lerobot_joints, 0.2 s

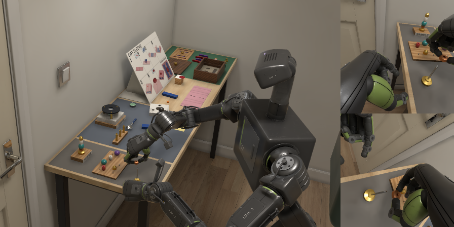R joints 43 41 -43 122 31 -96 36, 475 -192 80, 4 -19 -98, 98 21 0, 5, tips 18 32 106, 18 61 108, 6 44 67, -10 42 59, -21 40 54. L joints 57 30 -77 100 47 -35 76, 483 -73 49, -16 -69 -70, -97 25 -3, 23, tips 15 -20 124, 15 -73 125, 6 -43 74, -10 -40 66, -21 -39 59. Torso joints 420. Base. Camera 622 1174 1094, -17 -85 -49, -99 15 8
{"right_j1.pos": 43.0, "right_j2.pos": 40.6, "right_j3.pos": -43.3, "right_j4.pos": 122.0, "right_j5.pos": 31.0, "right_j6.pos": -95.7, "right_j7.pos": 35.7, "right_grip.pos": 6, "right_thumb_x.pos": 17.7, "right_thumb_y.pos": 31.9, "right_thumb_z.pos": 106.1, "right_index_x.pos": 18.3, "right_index_y.pos": 60.9, "right_index_z.pos": 107.9, "right_middle_x.pos": 6.4, "right_middle_y.pos": 43.7, "right_middle_z.pos": 66.8, "right_ring_x.pos": -9.8, "right_ring_y.pos": 42.0, "right_ring_z.pos": 59.5, "right_little_x.pos": -21.4, "right_little_y.pos": 40.1, "right_little_z.pos": 54.3, "left_j1.pos": 57.5, "left_j2.pos": 30.0, "left_j3.pos": -76.8, "left_j4.pos": 100.5, "left_j5.pos": 47.1, "left_j6.pos": -35.2, "left_j7.pos": 75.5, "left_grip.pos": 24, "left_thumb_x.pos": 14.8, "left_thumb_y.pos": -20.1, "left_thumb_z.pos": 124.1, "left_index_x.pos": 15.3, "left_index_y.pos": -73.1, "left_index_z.pos": 125.1, "left_middle_x.pos": 6.0, "left_middle_y.pos": -43.2, "left_middle_z.pos": 74.0, "left_ring_x.pos": -9.7, "left_ring_y.pos": -40.1, "left_ring_z.pos": 65.9, "left_little_x.pos": -21.4, "left_little_y.pos": -39.2, "left_little_z.pos": 59.4, "t1.pos": 419.7, "forward.pos": 0.0, "left.pos": 0.0, "turn_left.pos": 0.0}

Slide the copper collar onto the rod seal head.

{"right_j1.pos": 43.1, "right_j2.pos": 40.5, "right_j3.pos": -43.4, "right_j4.pos": 122.0, "right_j5.pos": 30.9, "right_j6.pos": -95.7, "right_j7.pos": 35.7, "right_grip.pos": 3, "right_thumb_x.pos": 17.7, "right_thumb_y.pos": 32.9, "right_thumb_z.pos": 105.1, "right_index_x.pos": 19.2, "right_index_y.pos": 57.2, "right_index_z.pos": 106.6, "right_middle_x.pos": 6.4, "right_middle_y.pos": 43.7, "right_middle_z.pos": 68.2, "right_ring_x.pos": -9.8, "right_ring_y.pos": 41.0, "right_ring_z.pos": 60.5, "right_little_x.pos": -20.8, "right_little_y.pos": 40.0, "right_little_z.pos": 54.9, "left_j1.pos": 57.5, "left_j2.pos": 30.0, "left_j3.pos": -76.8, "left_j4.pos": 100.5, "left_j5.pos": 47.1, "left_j6.pos": -35.2, "left_j7.pos": 75.5, "left_grip.pos": 24, "left_thumb_x.pos": 14.8, "left_thumb_y.pos": -20.0, "left_thumb_z.pos": 124.1, "left_index_x.pos": 14.4, "left_index_y.pos": -73.4, "left_index_z.pos": 125.4, "left_middle_x.pos": 5.9, "left_middle_y.pos": -43.2, "left_middle_z.pos": 74.1, "left_ring_x.pos": -9.8, "left_ring_y.pos": -40.2, "left_ring_z.pos": 66.0, "left_little_x.pos": -21.2, "left_little_y.pos": -39.2, "left_little_z.pos": 59.5, "t1.pos": 419.7, "forward.pos": 0.0, "left.pos": 0.1, "turn_left.pos": 0.0}
